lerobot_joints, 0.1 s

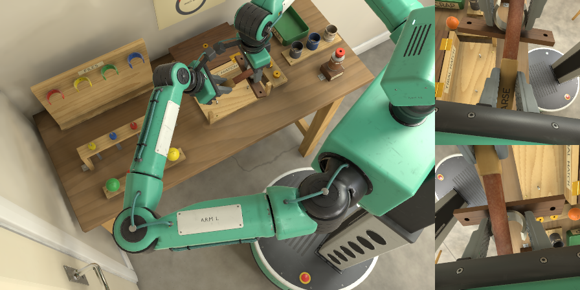R joints 100 18 -88 110 -75 93 -153, 444 10 272, -7 -4 -100, 91 -41 -4, 47. L joints 81 50 -77 113 123 -70 121, 476 96 262, -28 -66 -70, -90 43 -4, 21. Torso joints 661. Base. Camera 101 572 1261, 25 -30 -92, -76 -65 0
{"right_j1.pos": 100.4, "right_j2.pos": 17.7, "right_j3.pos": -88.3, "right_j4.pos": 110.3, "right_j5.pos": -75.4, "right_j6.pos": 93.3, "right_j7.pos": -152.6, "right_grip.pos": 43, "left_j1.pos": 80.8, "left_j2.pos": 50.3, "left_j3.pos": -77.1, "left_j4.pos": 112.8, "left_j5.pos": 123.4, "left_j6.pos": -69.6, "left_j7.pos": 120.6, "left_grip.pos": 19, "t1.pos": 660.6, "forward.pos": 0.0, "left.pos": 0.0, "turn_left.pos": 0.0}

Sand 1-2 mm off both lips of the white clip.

{"right_j1.pos": 100.4, "right_j2.pos": 18.1, "right_j3.pos": -88.3, "right_j4.pos": 110.2, "right_j5.pos": -75.6, "right_j6.pos": 93.5, "right_j7.pos": -153.1, "right_grip.pos": 37, "left_j1.pos": 81.0, "left_j2.pos": 49.3, "left_j3.pos": -76.9, "left_j4.pos": 113.2, "left_j5.pos": 123.6, "left_j6.pos": -70.8, "left_j7.pos": 120.2, "left_grip.pos": 0, "t1.pos": 660.8, "forward.pos": 0.0, "left.pos": 0.1, "turn_left.pos": 0.0}
